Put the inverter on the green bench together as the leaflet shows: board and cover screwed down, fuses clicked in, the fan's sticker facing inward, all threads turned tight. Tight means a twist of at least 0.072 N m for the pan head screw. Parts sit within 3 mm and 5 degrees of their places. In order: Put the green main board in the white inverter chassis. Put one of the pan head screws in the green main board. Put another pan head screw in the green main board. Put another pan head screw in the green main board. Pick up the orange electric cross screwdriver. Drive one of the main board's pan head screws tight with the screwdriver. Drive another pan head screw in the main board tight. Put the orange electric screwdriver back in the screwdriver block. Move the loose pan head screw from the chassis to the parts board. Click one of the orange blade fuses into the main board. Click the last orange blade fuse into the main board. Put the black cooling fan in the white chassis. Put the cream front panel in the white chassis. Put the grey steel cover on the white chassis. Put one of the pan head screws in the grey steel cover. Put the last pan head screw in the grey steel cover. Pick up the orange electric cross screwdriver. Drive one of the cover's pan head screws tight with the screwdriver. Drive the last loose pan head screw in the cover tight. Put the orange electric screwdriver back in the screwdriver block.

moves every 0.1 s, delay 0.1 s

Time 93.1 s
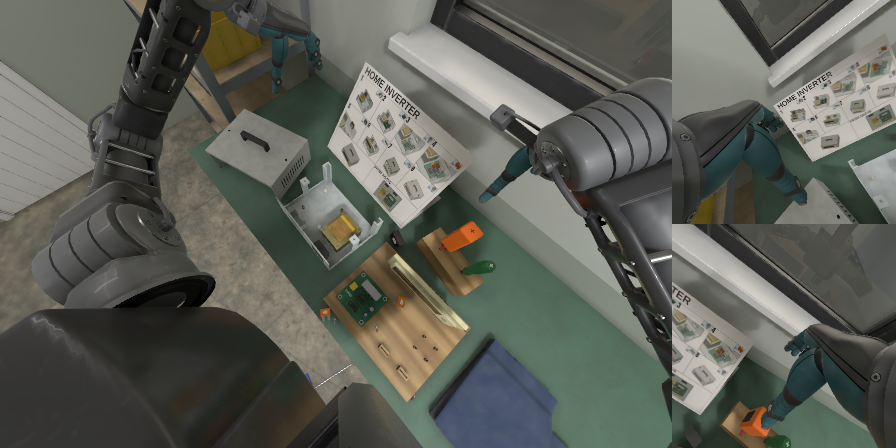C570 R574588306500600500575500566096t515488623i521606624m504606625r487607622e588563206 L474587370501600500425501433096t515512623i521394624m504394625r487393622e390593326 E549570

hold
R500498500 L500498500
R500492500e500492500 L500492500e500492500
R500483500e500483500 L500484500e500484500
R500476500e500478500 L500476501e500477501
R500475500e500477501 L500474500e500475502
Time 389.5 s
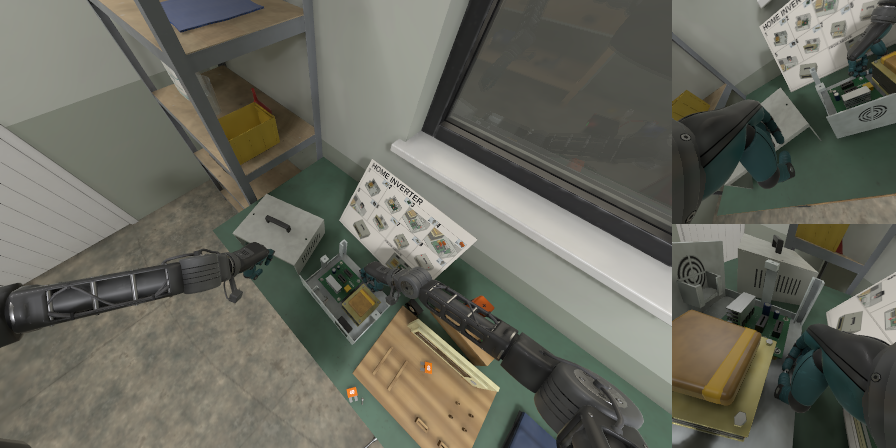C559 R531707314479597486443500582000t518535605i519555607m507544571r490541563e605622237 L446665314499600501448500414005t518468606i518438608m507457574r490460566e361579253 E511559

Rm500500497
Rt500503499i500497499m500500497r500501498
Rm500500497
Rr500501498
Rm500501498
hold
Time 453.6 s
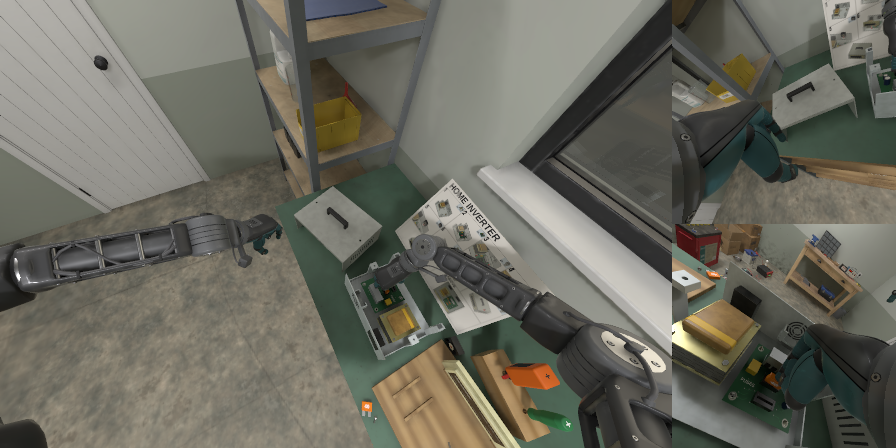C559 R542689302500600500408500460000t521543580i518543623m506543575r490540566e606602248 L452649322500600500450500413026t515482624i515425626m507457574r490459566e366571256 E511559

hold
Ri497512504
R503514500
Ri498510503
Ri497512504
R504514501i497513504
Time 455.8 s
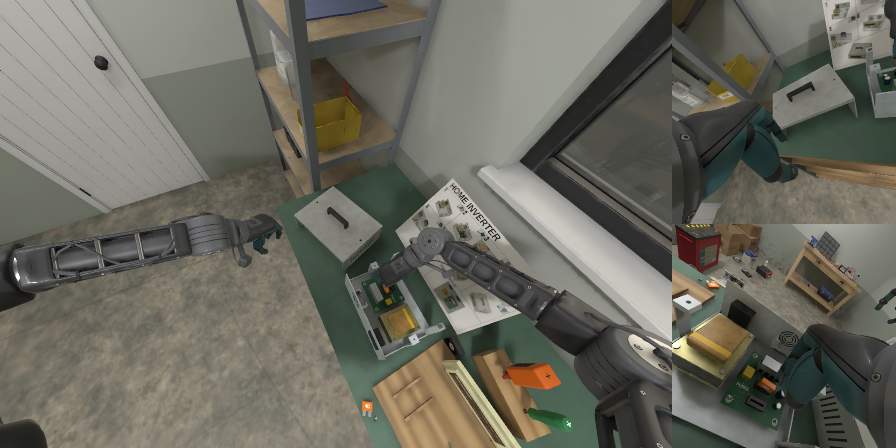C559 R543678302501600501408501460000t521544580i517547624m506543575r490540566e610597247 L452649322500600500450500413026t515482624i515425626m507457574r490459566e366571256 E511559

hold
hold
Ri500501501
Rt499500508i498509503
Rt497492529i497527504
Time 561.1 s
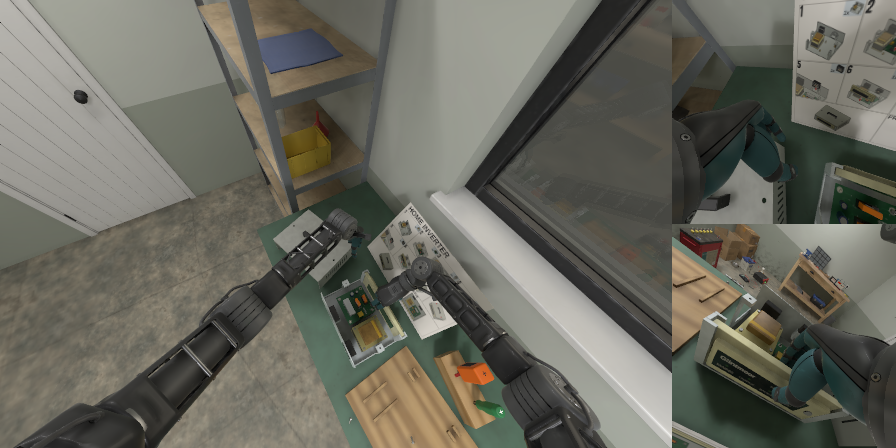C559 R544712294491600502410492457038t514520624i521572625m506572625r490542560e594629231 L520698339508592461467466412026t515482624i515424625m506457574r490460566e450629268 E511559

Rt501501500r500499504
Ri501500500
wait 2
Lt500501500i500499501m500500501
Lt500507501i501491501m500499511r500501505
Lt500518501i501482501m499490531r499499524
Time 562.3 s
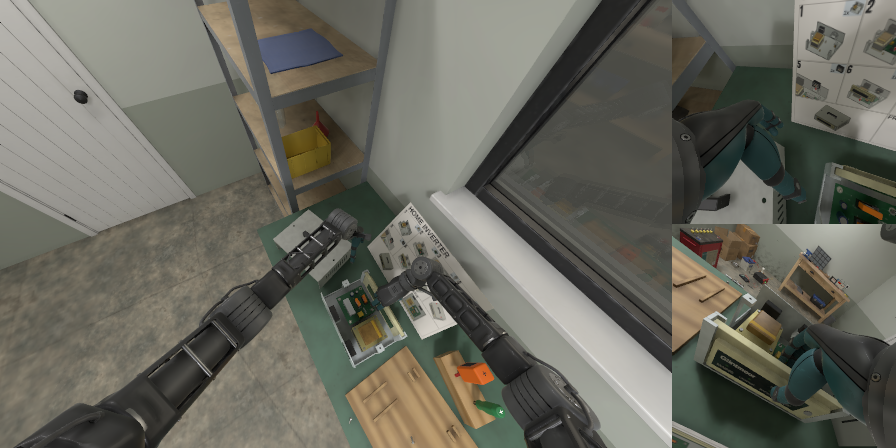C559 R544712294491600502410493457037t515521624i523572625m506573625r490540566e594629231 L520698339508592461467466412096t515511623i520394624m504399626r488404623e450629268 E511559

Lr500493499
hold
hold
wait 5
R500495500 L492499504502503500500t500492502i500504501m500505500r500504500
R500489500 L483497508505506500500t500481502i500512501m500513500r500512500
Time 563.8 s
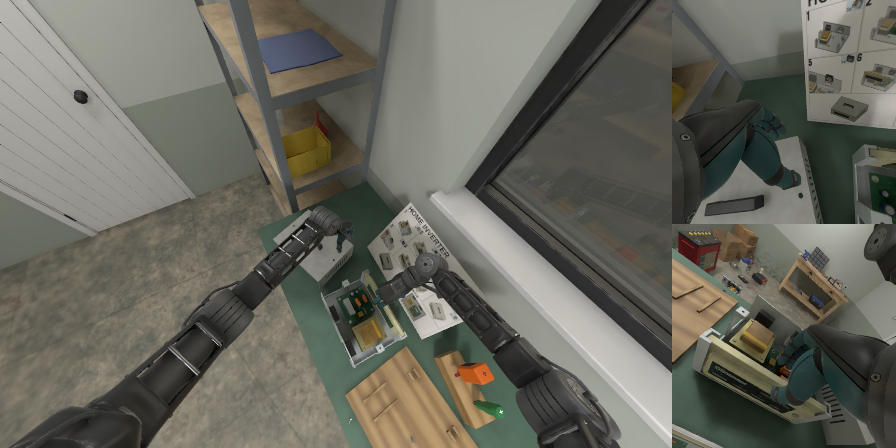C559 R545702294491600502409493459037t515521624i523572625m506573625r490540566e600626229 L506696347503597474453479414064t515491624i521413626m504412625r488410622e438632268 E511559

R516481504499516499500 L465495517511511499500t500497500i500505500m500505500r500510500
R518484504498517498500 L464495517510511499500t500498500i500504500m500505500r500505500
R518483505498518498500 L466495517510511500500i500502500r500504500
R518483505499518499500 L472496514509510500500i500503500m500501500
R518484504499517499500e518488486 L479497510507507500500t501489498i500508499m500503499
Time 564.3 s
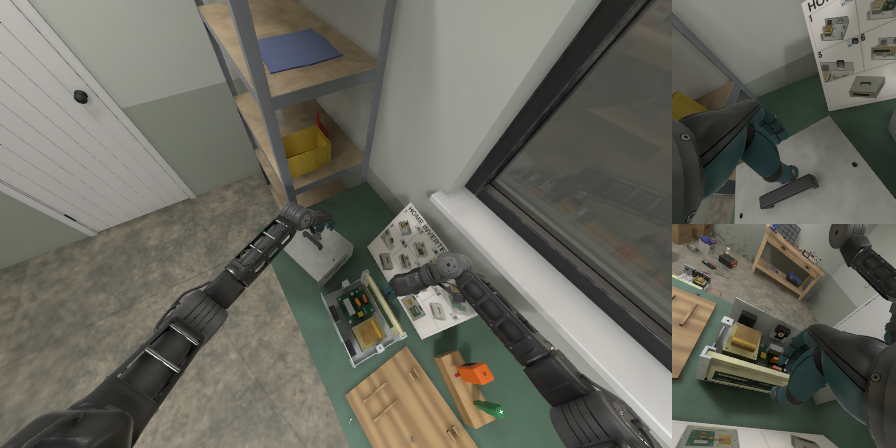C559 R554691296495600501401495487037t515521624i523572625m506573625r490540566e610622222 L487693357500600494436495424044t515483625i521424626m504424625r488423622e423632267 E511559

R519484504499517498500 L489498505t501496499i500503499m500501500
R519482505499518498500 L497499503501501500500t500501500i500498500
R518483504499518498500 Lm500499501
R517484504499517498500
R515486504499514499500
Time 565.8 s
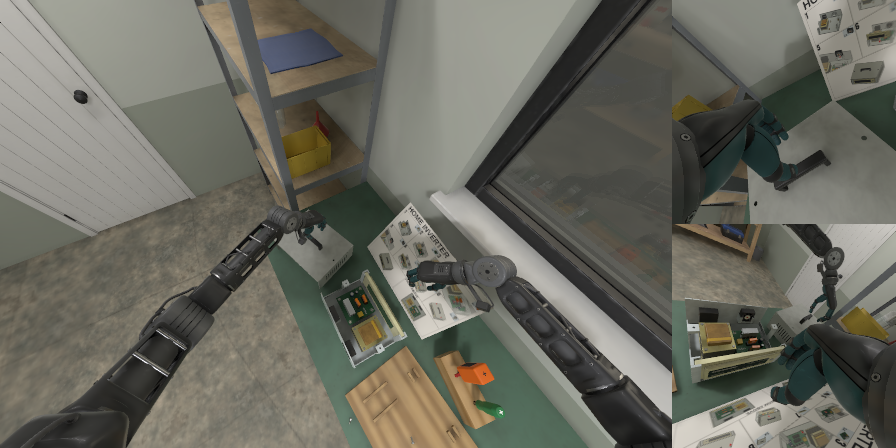C559 R568677300500600499406500535037t515521624i523572625m506573625r490540566e621613212 L479695356500600500432500427041t515481624i521425625m504425626r488424622e417633264 E511559

R500500500 L494515490
L497516495
L500516499
L500515500
L500509500
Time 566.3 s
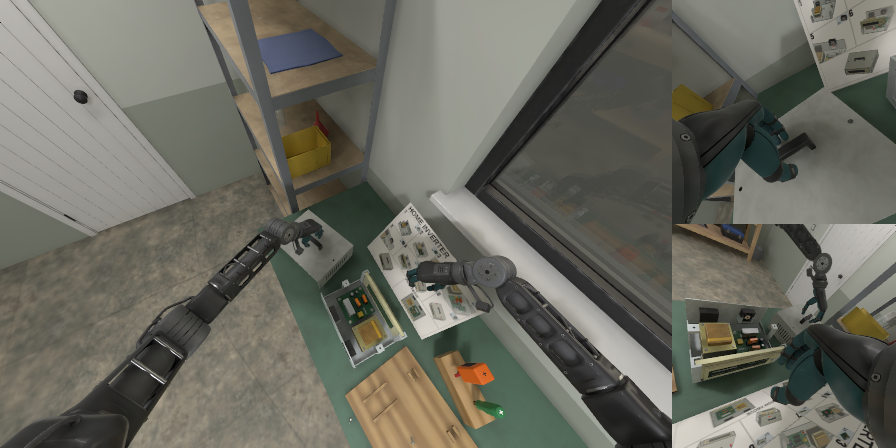C559 R568677300500600500406500535037t515521624i523572625m506573625r490540566e621613211 L476704352500600500433500426041t515481624i521425625m504425626r488424622e415635260 E511559

hold
hold
hold
L500501500
L500503500
L501505500
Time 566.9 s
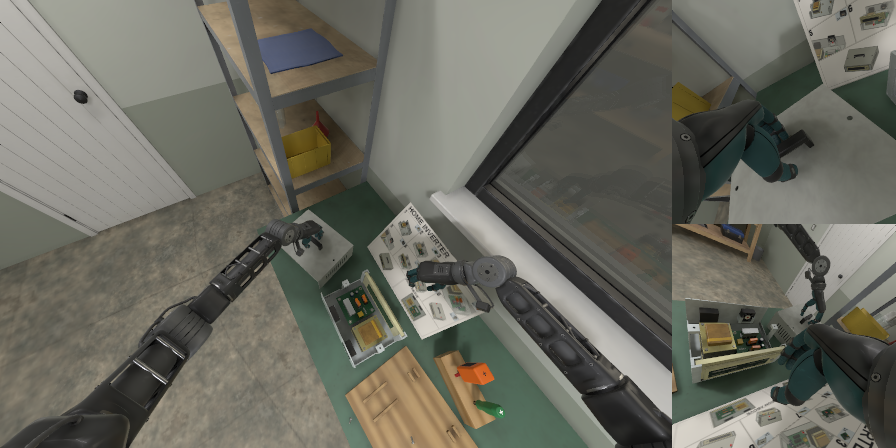C559 R568677300500600500406500535037t515521624i523572625m506573625r490540566e621613211 L476705352500600500433500426041t515481624i521425625m504425626r488424622e416636260 E511559

L501505500
L500504500
L500504500
L500505500
L500500500
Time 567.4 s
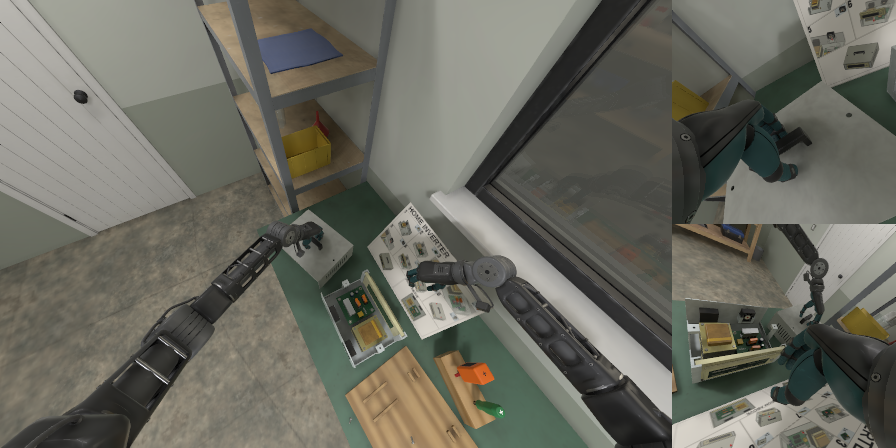C559 R568677300500600500406500535037t515521624i523572625m506573625r490540566e621613211 L476708352500600500433501426042t515482624i521425625m504425625r488424622e417636260 E511559

hold
hold
hold
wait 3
L500498500
L500497500
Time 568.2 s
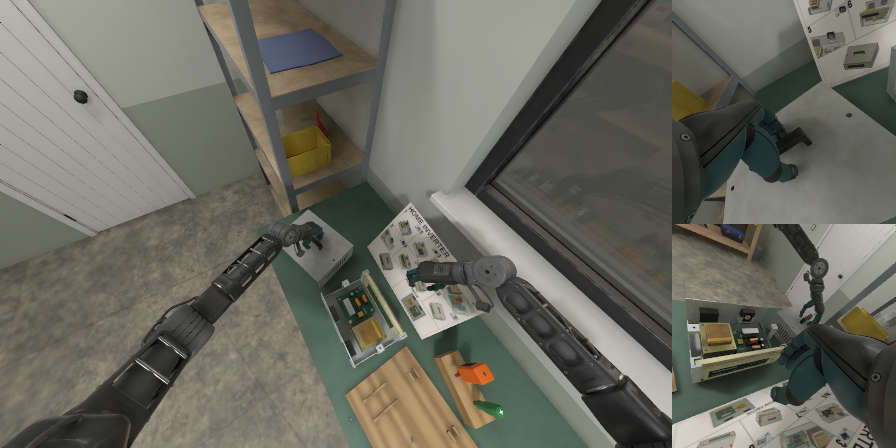C559 R568677300500600500406500535037t515521624i523572625m506573625r490540566e621613211 L476707352500600500433500426042t515482624i521425625m504425626r488424622e417636260 E511559

L500497500
hold
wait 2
Lt500494500i500505500m500505500r500506500
hold
Li500505500m500506500r500506500
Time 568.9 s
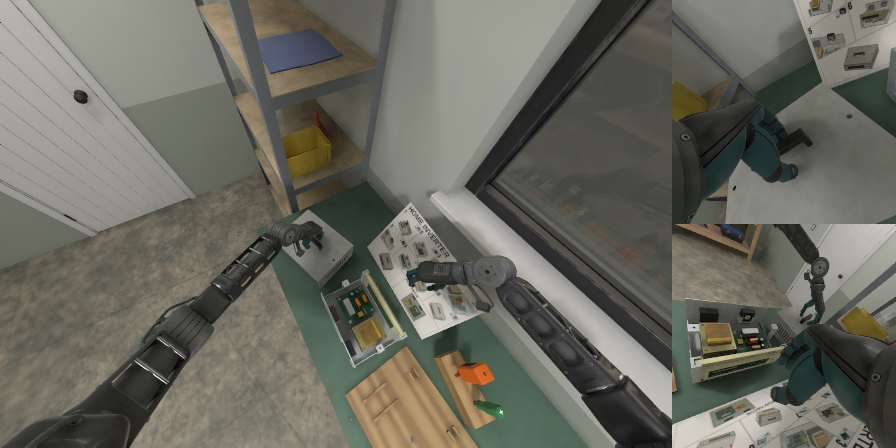C559 R568677300500600500406500535037t515521624i523572625m506573625r490540566e621613211 L476707352500600500433500426040t515481624i521426625m504426626r488426622e417636260 E511559

Lt500496500i500505500m500506500r500506500
Lt500496500i500505500m500506500r500506500
Lt500496500i500505500m500506500r500506500
Lt500496500i500505500m500506500r500506500
Lt500496500i500505500m500506500r500506500
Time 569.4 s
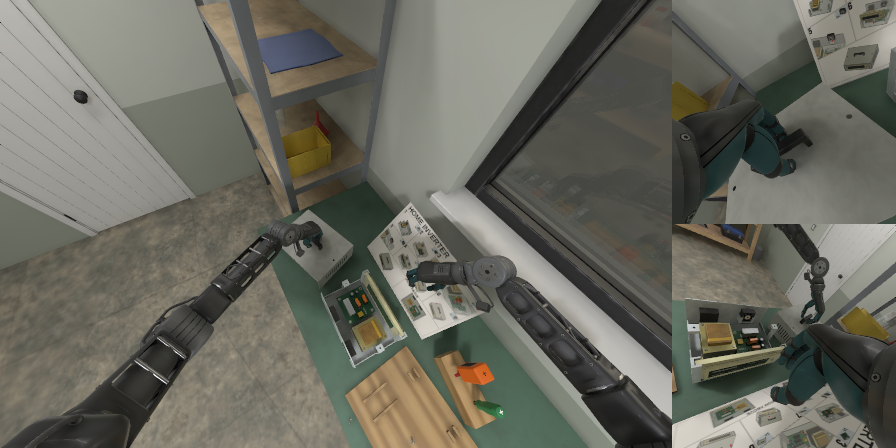C559 R568677300500600500406500535037t515521624i523572625m506573625r490540566e621613211 L476706352500600500433500426023t515473624i521434625m504436626r488436622e417636260 E511559

Lt500496500i500505500m500506500r500506499
Lt500496500i500505500m500506500r500501499
Lt500495500i500505500m500506500
Lt500495500i500506500m500506500
Lt500495500i500501499m500503499
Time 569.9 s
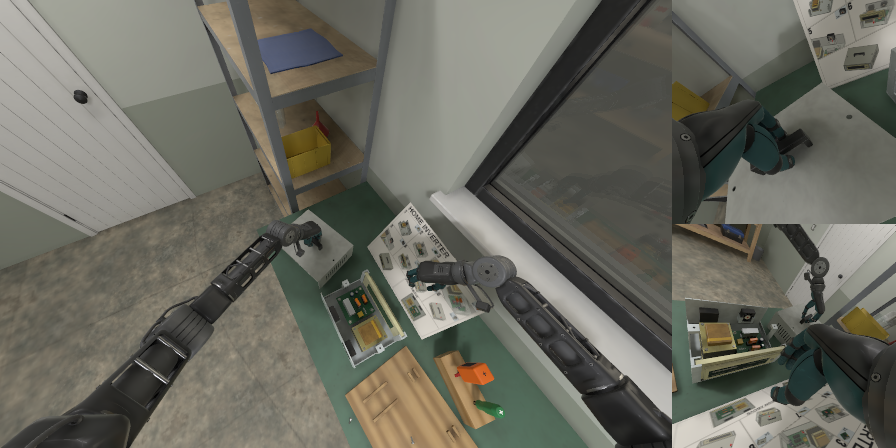C559 R568677300500600500406500535037t515521624i523572625m506573625r490540566e621613211 L476707352500600500433500426009t515467624i521441626m504445626r488440622e417636260 E511559

Li500500499m500500499
Lt501485495i499511496m500505497r500502499
Lt503472487i499520493m501510495r500504499
Lt505463478i498526488m501514493r501506498
L501498501500500500500t505466480
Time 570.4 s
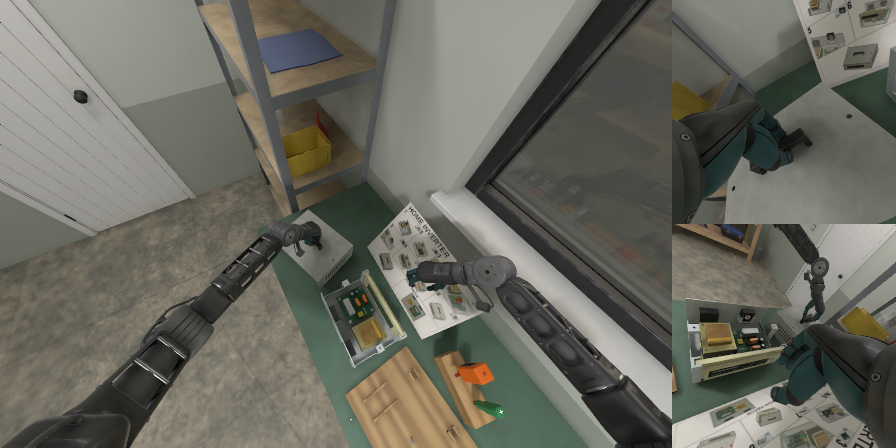C559 R568677300500600500406500535037t515521624i523572625m506573625r490540566e621613211 L476707352500600500433500426000t516461624i522444625m504449625r488441621e417636260 E511559

L501496502i496524488r500505498
Lt505468482m501508496
L499494502i497522489r500504499
L499490502
L500481502
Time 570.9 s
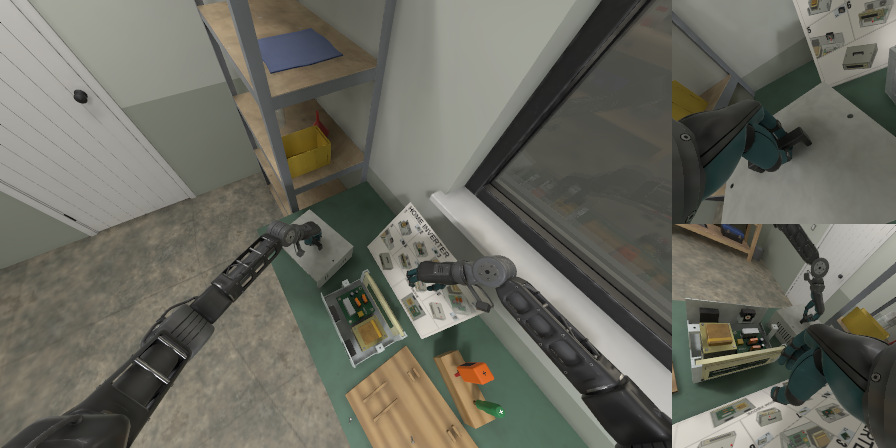C559 R568677299500600499406500535037t515521624i523572625m506573625r490540566e621613212 L476707352500600499433500426000t516459622i522446624m505451623r488444620e417636260 E511559

L501471501
L500461501
L499455501
L500453501r501504499
L500453501
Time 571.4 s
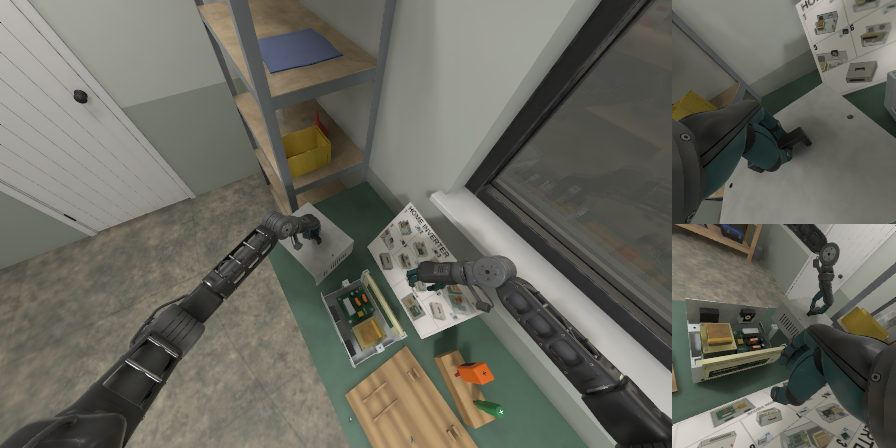C559 R568677300500600499406500535037t515521624i523572625m506573625r490540566e621613212 L476692352500600500433500426000t516459622i522446624m505452623r488445620e411634260 E511559

L502456498
L505462493500501500500
L511473485500502500500r500504498
L517484476500504500500
L522493468500505501500
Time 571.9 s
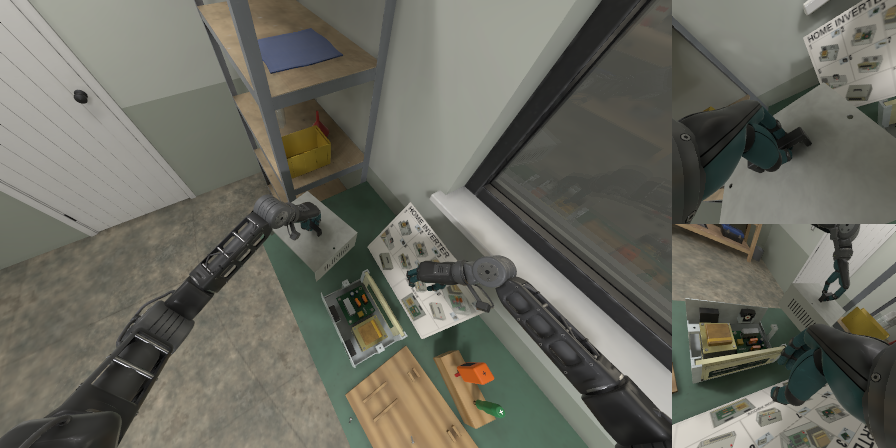C559 R568677300500600499406500535037t515521624i523572625m506573625r490540566e621613211 L479672349500600500432500427000t516459622i522446624m505452623r488445621e407632261 E511559

L524497464500506500500
L525497463500506500500m500506497
L525497464500506500500
L525497464500506500500
L525498464500505500500
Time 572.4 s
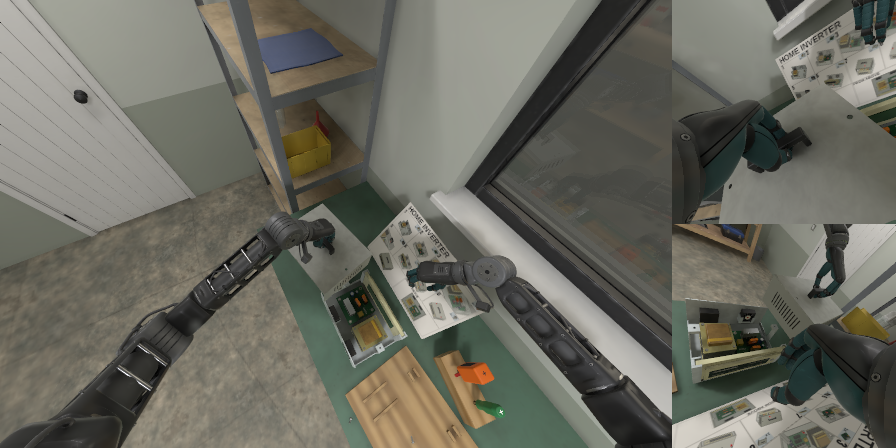C559 R568677300500600499406500535037t515521624i523572625m506573625r490540566e621613212 L491670330500600500425500434000t516459622i522446624m505452624r488446620e407635255 E511559

L525498463500505500500
L525497463500506500500
L525497464500506500500
L525497464500505500500
L525497464500506500500
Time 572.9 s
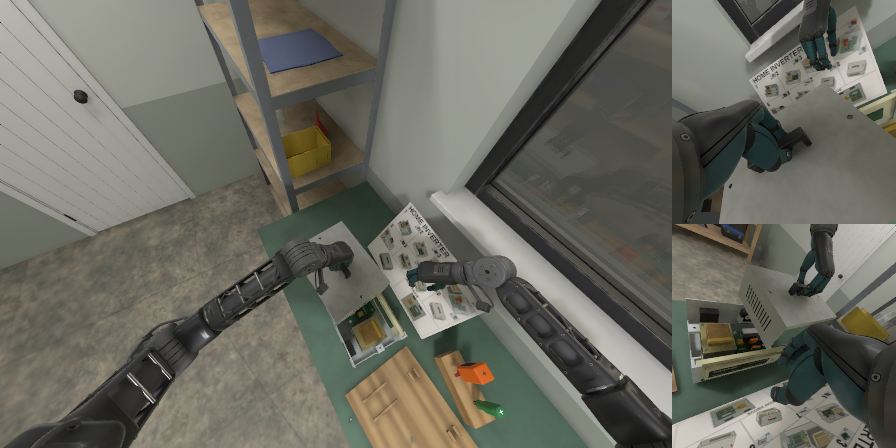C559 R568677300500600499406500535037t515521624i523572625m506573625r490540566e621613212 L504671311500600500418500442000t516459622i522446624m505452624r488446620e410639250 E511559

L525497463500506500500
L524498464500505500500
L525497464500505499500
L522498467500505500500r500505498
L518497473500505500500
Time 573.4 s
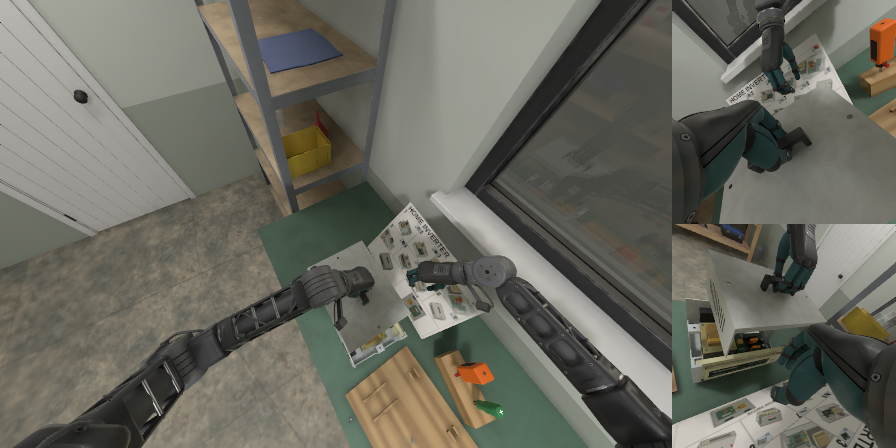C559 R568677300500600499406500535037t515521624i523572625m506573625r490540566e621613212 L518671291500600500413500450000t516459622i522446624m505452624r488446620e416643246 E511559

L512497484
L505497494
hold
hold
hold
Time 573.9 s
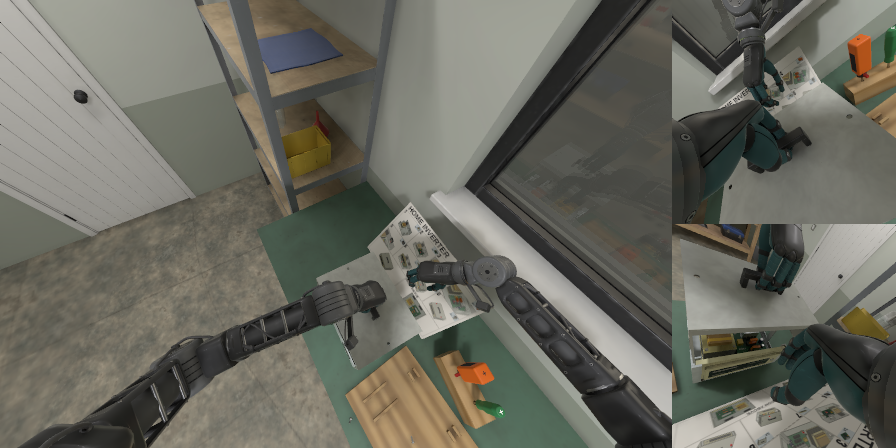C559 R568677300500600500406500535037t515521624i523572625m506573625r490540566e621613212 L523671283500600500411500454000t516459622i522446624m505452624r487446620e419645244 E511559

hold
L500501499
L501505497501500499500
L501508496501500498500m499505498r501505498
L500508496
L500507497501500499500
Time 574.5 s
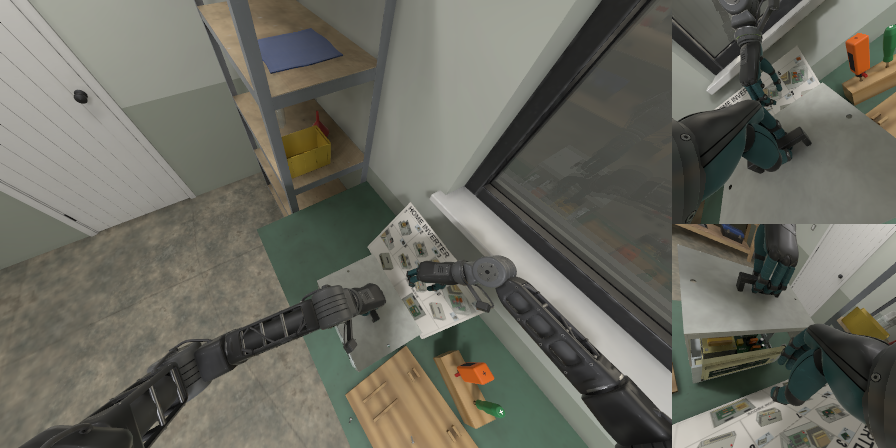C559 R568677300500600499406500535037t515521624i523572625m506573625r490540566e621613212 L523674282502600500411502454000t516459622i522446624m504452624r488447620e418645242 E511559

L501506497501500499500
L501503498501500499500
hold
hold
hold
hold
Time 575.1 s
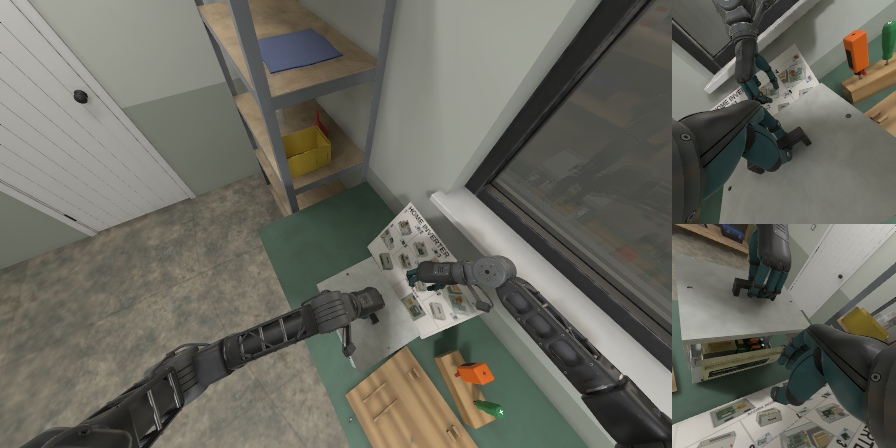C559 R568677300500600500406500535037t515521624i523572625m506573625r490540566e621613211 L523677281503600502411503454000t516459622i522446624m504452624r488447620e417645240 E511559

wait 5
L500498501i498523489m501504499r501506497
L500499501500500501500
hold
L500500501500501501500
L500501501
L500502501
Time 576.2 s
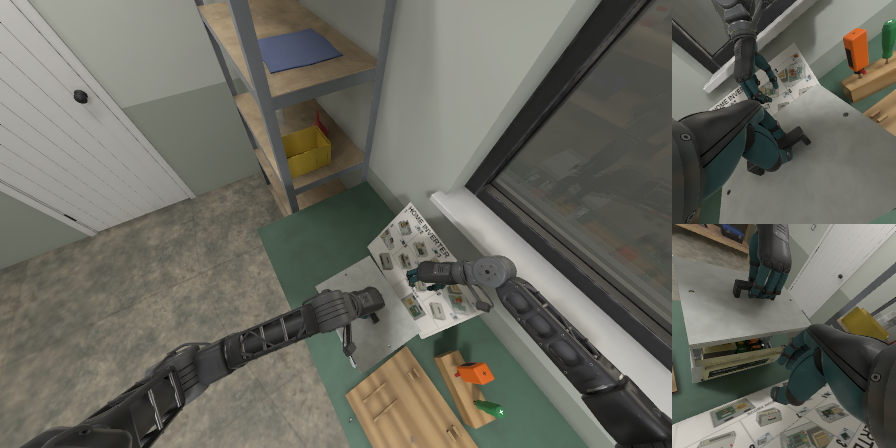C559 R568677300500600499406500535037t515521624i523572625m506573625r490540566e621613212 L523677281502600501411502455000t516459622i520446624m504453624r488449619e417645240 E511559

L500502500
L500503500500500500500
L499503501
L500497500
Li499522489r500504498
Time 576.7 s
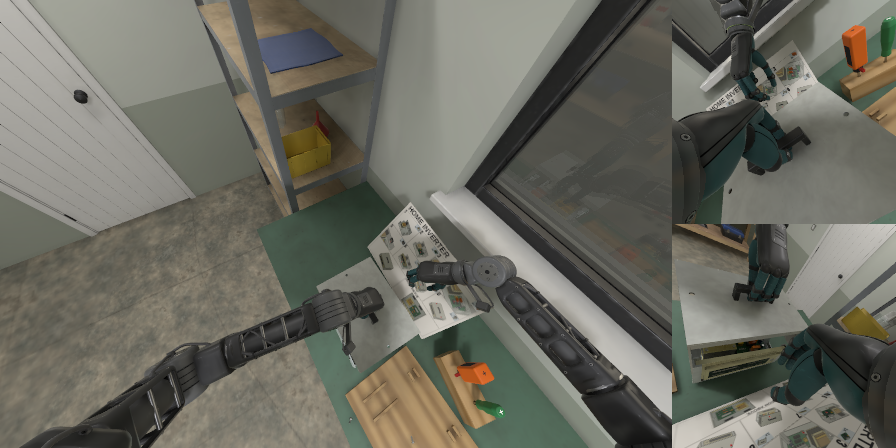C559 R568677300500600500406500535037t515521624i523572625m506573625r490540566e621613211 L523679281502600501411502455000t516459623i520446624m504452624r488448620e417645240 E511559

hold
hold
hold
hold
L500497500500500500500
L501495500
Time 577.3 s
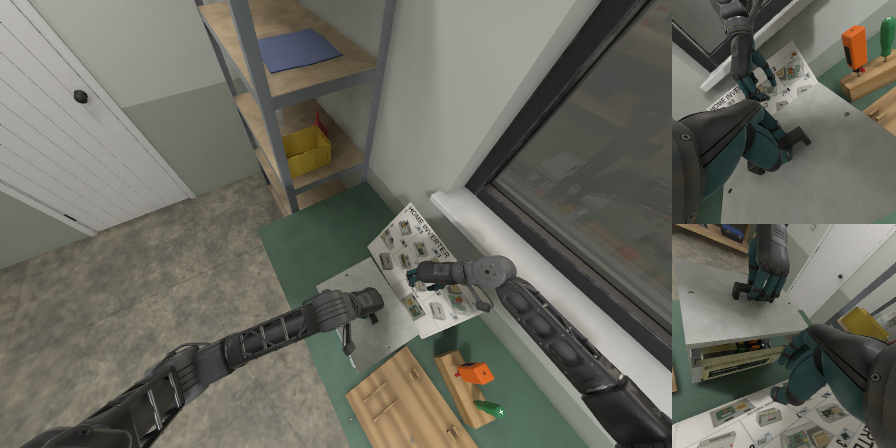C559 R568677300500600499406500535037t515521624i523572625m506573625r490540566e621613212 L523679281502600501411502455000t516459623i521446624m504453624r487448620e417645240 E511559

L501494499500501501500
L502494498501502501500
L502495497501503502500
L502496497
L502496498500502501500
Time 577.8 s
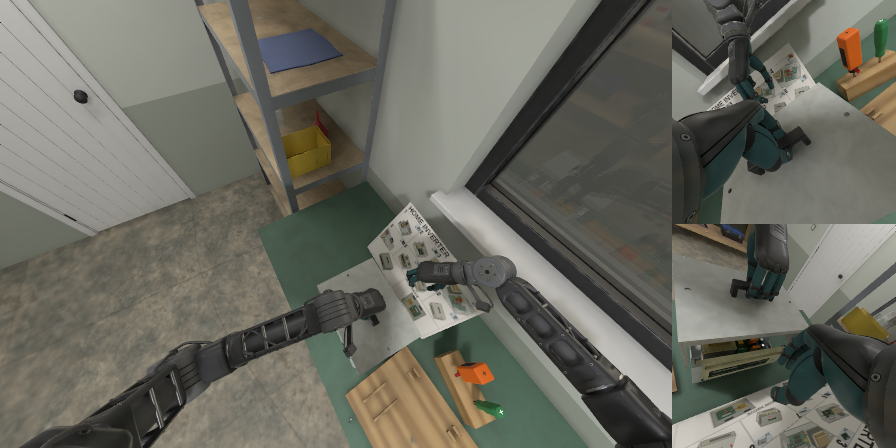C559 R568677300500600499406500535037t515521624i523572625m506573625r490540566e621613212 L524677280500600501409500458000t516459623i521447624m504453624r487448620e418645241 E511559

L501499499
L500501500
L500502501
L500501501
L499500502
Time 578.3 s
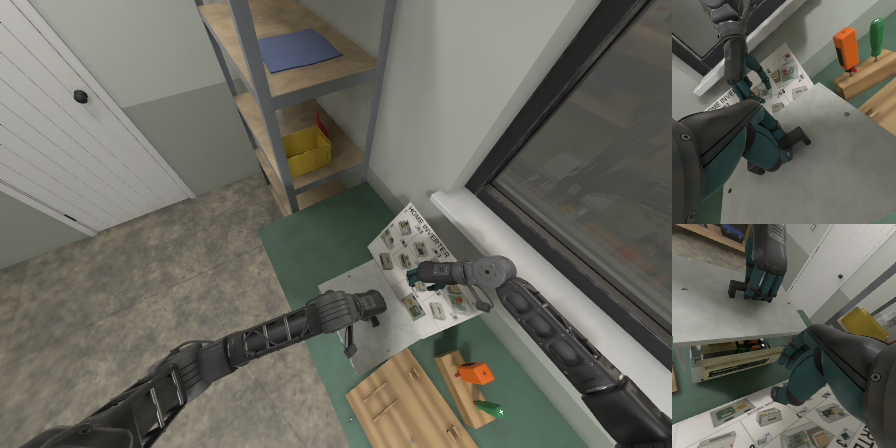C559 R568677300500600499406500535037t515521624i523572625m506573625r490540566e621613212 L524679279499600501409499459000t516459623i521447624m504453624r487448620e418645242 E511559

L498499503
L498498505
L499497505
Lt503467481i498522489m500502499r501505498
hold
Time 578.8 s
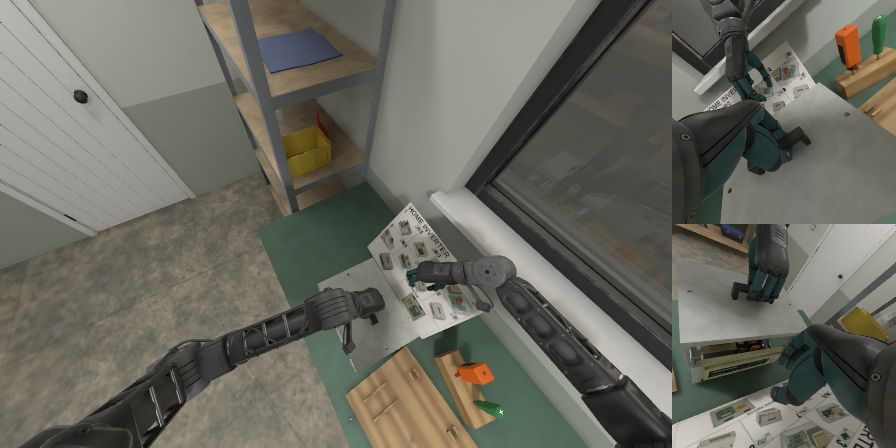C559 R568677300500600500406500535037t515521624i523572625m506573625r490540566e621613211 L523679281499600501409500459000t516459623i521447624m504453624r487448620e418645242 E511559

hold
hold
hold
L499498501
L498500501
L498501502500499500500
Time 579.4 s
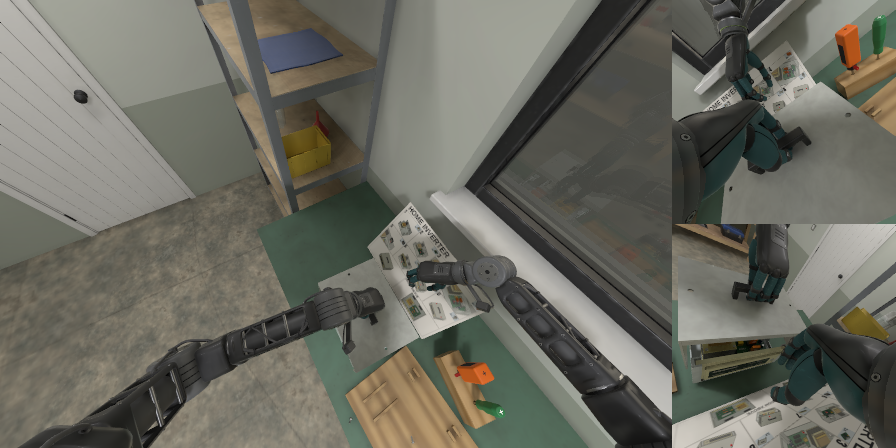C559 R568677300500600499406500535037t515521624i523572625m506573625r490540566e621613212 L523679281499600501409500459000t516459622i522447624m504452624r488448620e417645242 E511559

L498501502
L499501502500500499500
L500502502
L500502501499500500500
L500501501499500500500r501507497
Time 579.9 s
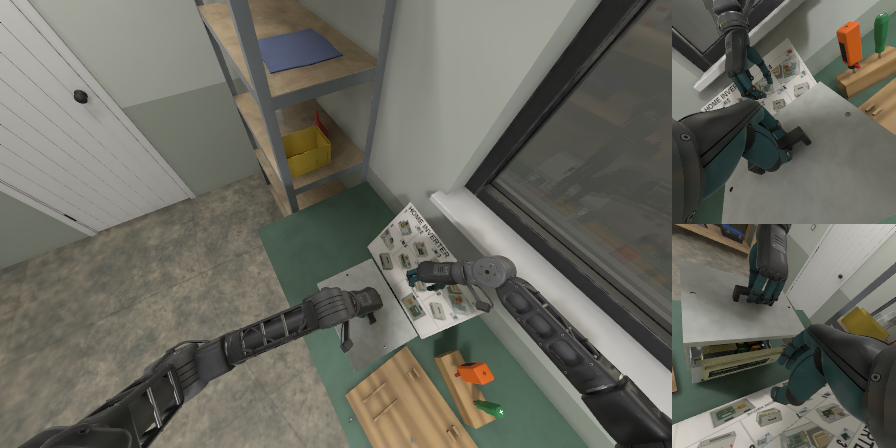C559 R568677300500600499406500535037t515521624i523572625m506573625r490540566e621613212 L523681282500600500409500458000t516459622i522447624m504452624r488448620e416645241 E511559

L500501501
L500501501
L500500500
hold
hold
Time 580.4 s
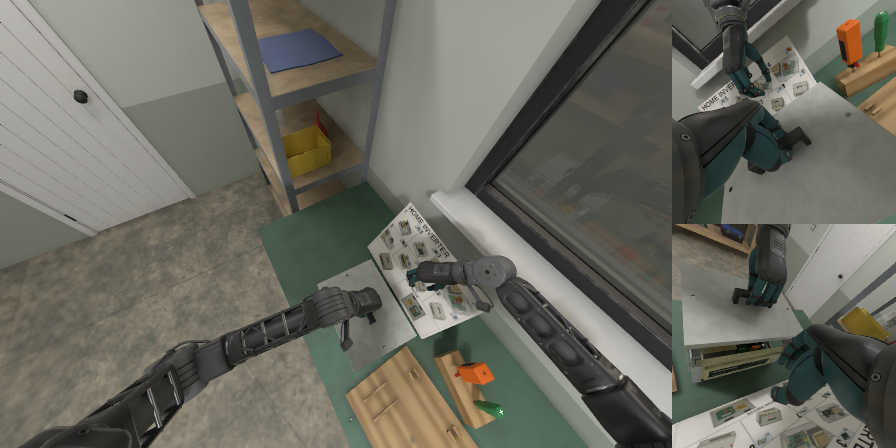C559 R568677300500600500406500535037t515521624i523572625m506573625r490540566e621613212 L522683282500600499409500458000t516459622i522447624m504452624r488448620e416645241 E511559

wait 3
L500499501500500499500
L501501501
L500504501500499500500
L501506500500499500500
L501508500
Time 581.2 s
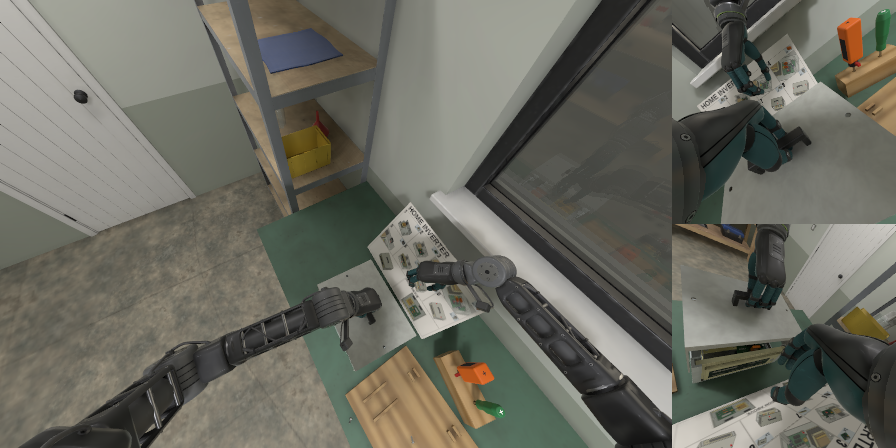C559 R568677300500600500406500535037t515521624i523572625m506573625r490540566e621613211 L522685282501600498410500457000t516459622i522447624m504452624r488448620e416645241 E511559

L501510501
L500512501r501507496
L501513501
L501513500
L501513501
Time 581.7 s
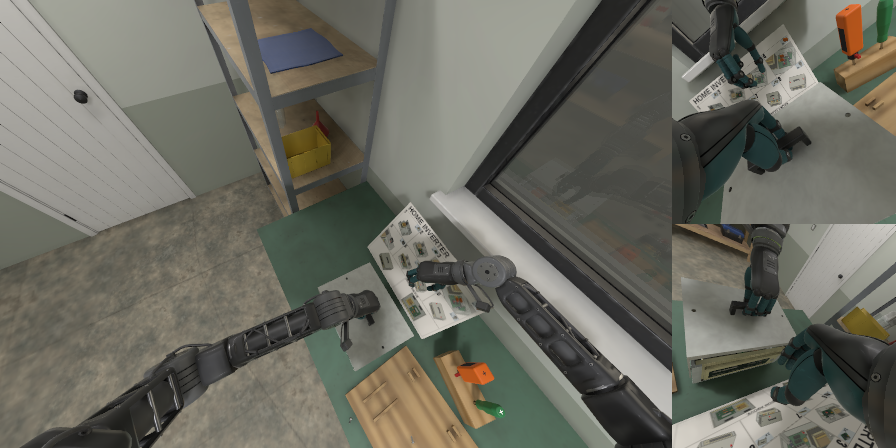C559 R568677300500600499406500535037t515521624i523572625m506573625r490540566e621613212 L523692282501600498410500457000t516459622i522447624m504452624r488448620e417646239 E511559

L501513501
L501513501
L500511500
L500507500
L500502500
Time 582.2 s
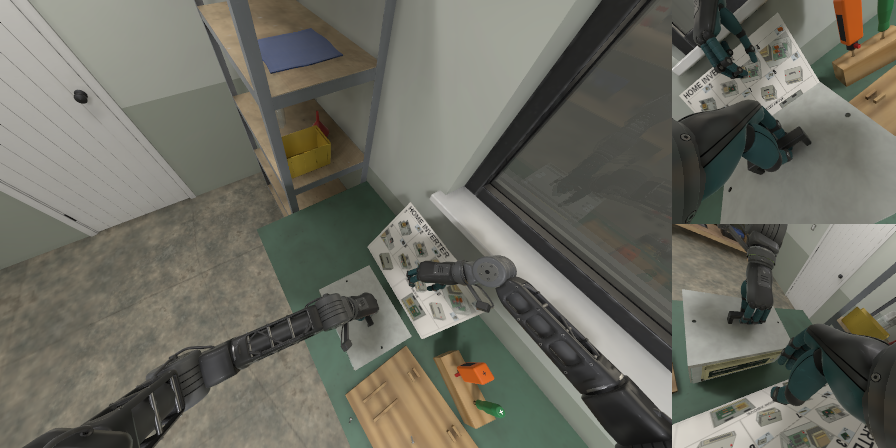C559 R568677300500600499406500535037t515521624i523572625m506573625r490540566e621613212 L523700282501600498410500457000t516459623i522447624m504452624r488448620e418646238 E511559

hold
hold
L500498501
L500500501499499499500
L501501501
L500502501
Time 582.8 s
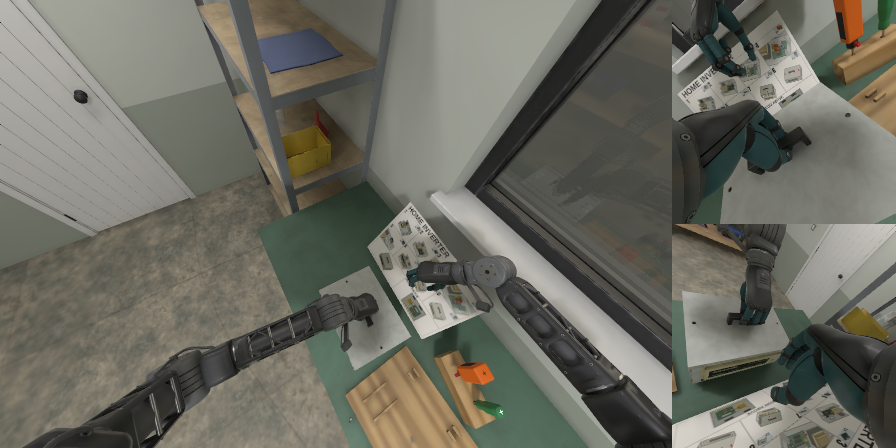C559 R568677300500600500406500535037t515521624i523572625m506573625r490540566e621613211 L523701282502600498410501457000t516459622i522447624m504452624r488448620e418646238 E511559

L500502501
L500502501
L501502500
L501502500
L501502500
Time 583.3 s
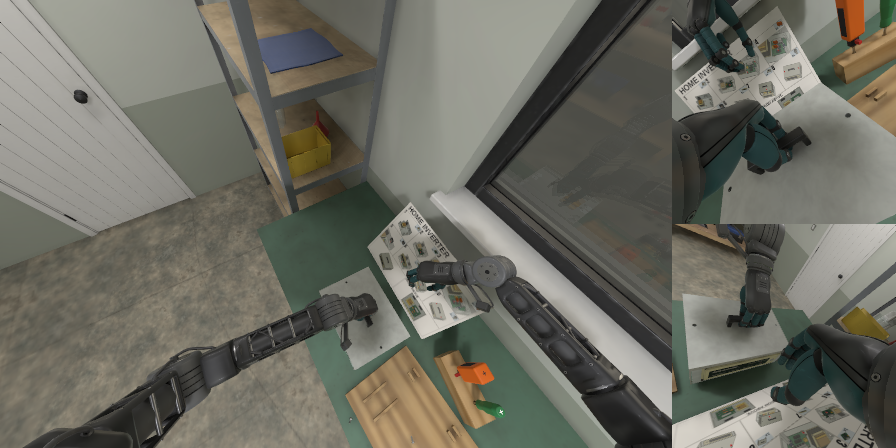C559 R568677300500600500406500535037t515521624i523572625m506573625r490540566e621613212 L523703282502600497410500456000t516459622i522447624m504452624r488448620e418647238 E511559

L500502501
L500502501m500501500
L500502500
L500498500
hold
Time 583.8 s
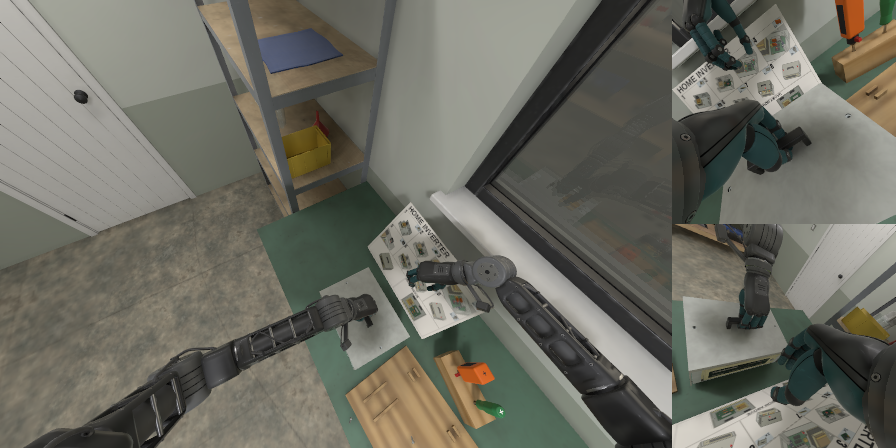C559 R568677300500600500406500535037t515521624i523572625m506573625r490540566e621613212 L523705282502600497410501457000t516459622i522447624m504452624r488449620e418647237 E511559

hold
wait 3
L501500501t502478490i498515494r501504498
Lt500495498i499504499m500501500r500501500
Lt500501500i500499500m500498500r500498500
Lt500503500i501496500m500496500r500496500
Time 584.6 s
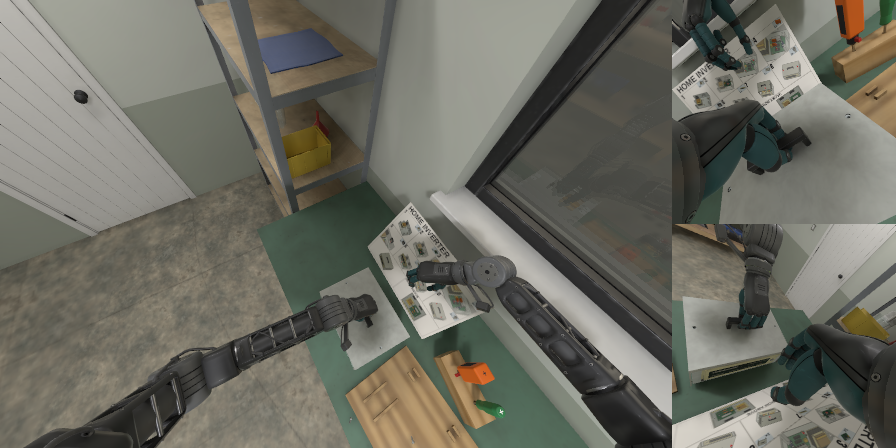C559 R568677300500600499406500535037t515521624i523572625m506573625r490540566e621613212 L523705282502600497410501457000t516460623i521447624m504453624r488448620e418647237 E511559

Lt500505500i501493500m500489501r500492500
Lt499515501i500485501m500483501r500485501
Lt499517501i500488501m500485501r500488501
L499501499t499514501i499494501m500489501r500492501
Lt500509501
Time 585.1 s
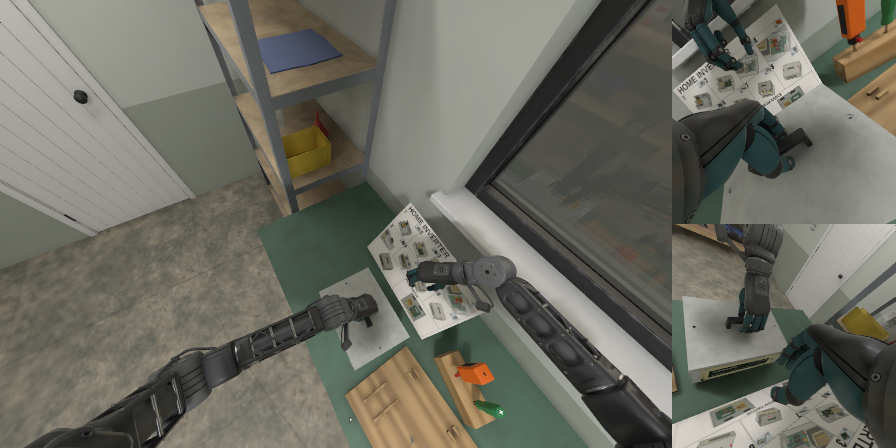C559 R568677300500600500406500535037t515521624i523572625m506573625r490540566e621613211 L524705282502600498410501456024t515473624i522433625m504436625r488434621e419647237 E511559

hold
hold
Lt500500501
Lt500493499i500503499m500502499
Lt501486498i500506498m500503499
Lt501482496i500508498m500504499
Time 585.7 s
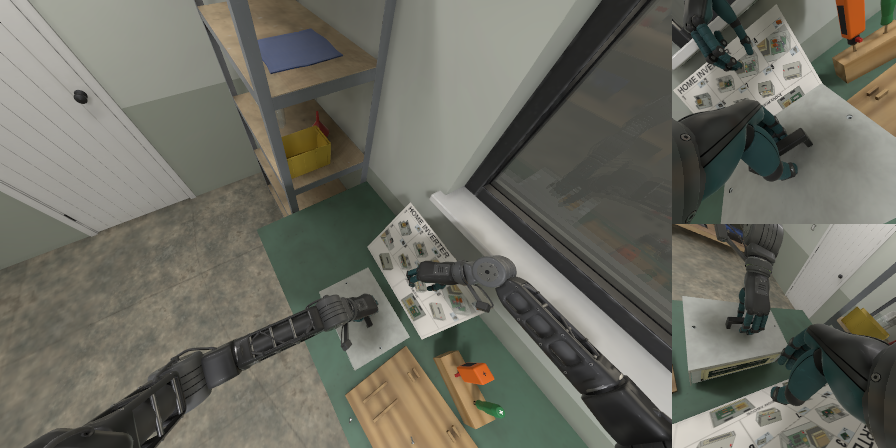C559 R568677300500600500406500535037t515521624i523572625m506573625r490540566e621613211 L523704282502600497410501456032t515479624i521433625m504432625r488431621e418647237 E511559

Lt500500501i500496501m500499501
Lm500497501
Li500494501
Lt499506501m500497501
Lt499506501
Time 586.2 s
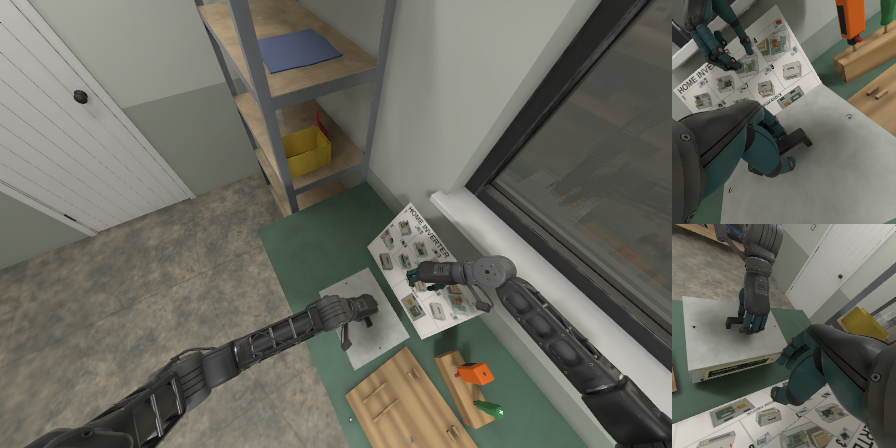C559 R568677300500600500406500535037t515521624i523572625m506573625r490540566e621613211 L523705282502600498410501456023t516471624i521432625m504432625r488431621e418647237 E511559

Lt499506501m500499500
L499499500t499506501
L499492500
L499481500m500501500
L500471500t500499500
L500469500t501497499
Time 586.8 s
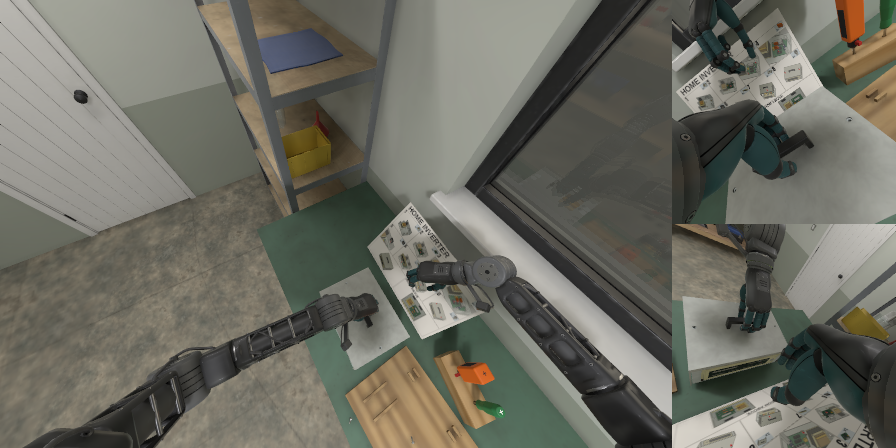C559 R568677300500600500406500535037t515521624i523572625m506573625r490540566e621613211 L523701282502600497410501456031t514478625i521432625m504431625r488431621e418646238 E511559

L500481500
hold
L500500500
hold
Ri500501500
Rt500495502i500507502m499494497
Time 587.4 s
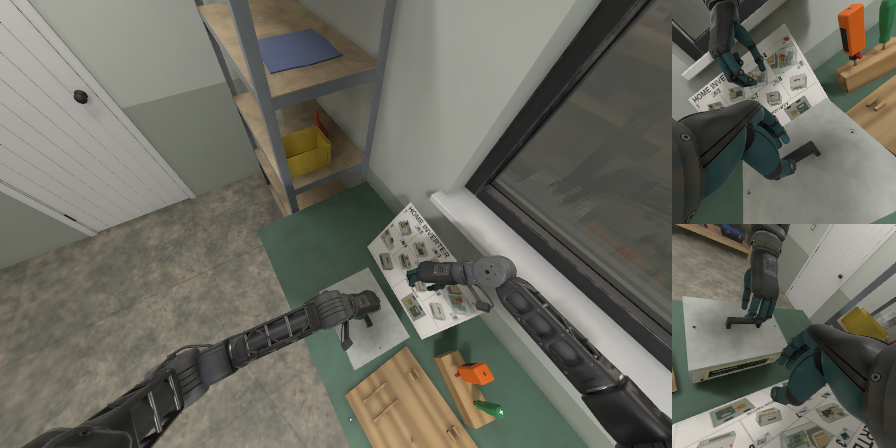C559 R568677300500600500406500535037t515521624i523572625m506573625r490540566e621613211 L523692282502600497410501456028t515475624i521432625m504432625r488431621e417646239 E511559

Rt500484502i497519502m499479483
Rt500474500i496527500m499474466
Rt500474498i494525497m500481460
Rt500482497i494514496m501492469
Rm501498487
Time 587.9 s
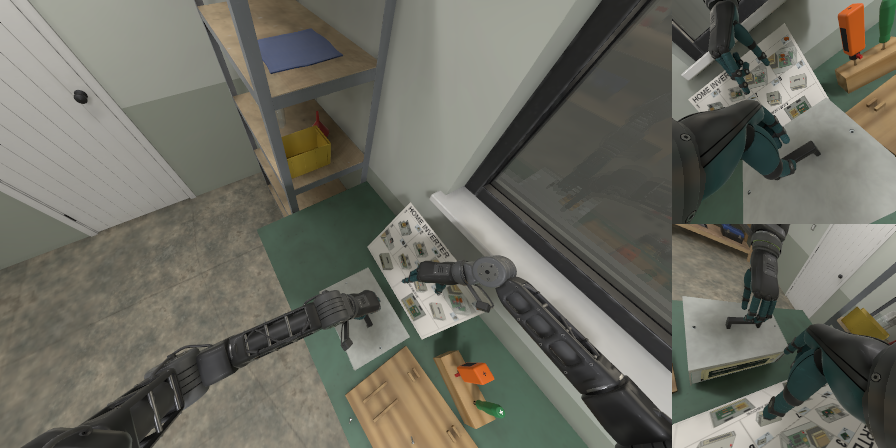C559 R568677300500600500406500535066t515493624i518602625m505545586r490540566e621613211 L523692282502600497410501456028t515475624i521432625m504432625r488431621e417646239 E511559

Ri498503499m501499494
Rm500500496
R498501498500499500500t500508501i500492500m500500497 L497499501
R490503491500497500500t500511501i500488501 L487498505500501500500
R481506482500495500500t500514500i500487499 L474496509500503500500
